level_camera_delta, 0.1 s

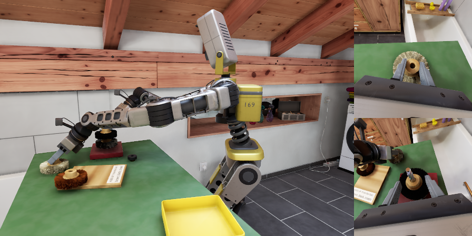R -315 242 1006, -67 64 -37, -48 0 88, 62. L -474 329 810, -72 69 -8, -11 0 99, 33. Base. Camera 374, 0 20 98, 100 0 0

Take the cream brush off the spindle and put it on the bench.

R490509495500500500500 L500502500500500499529 B500500500
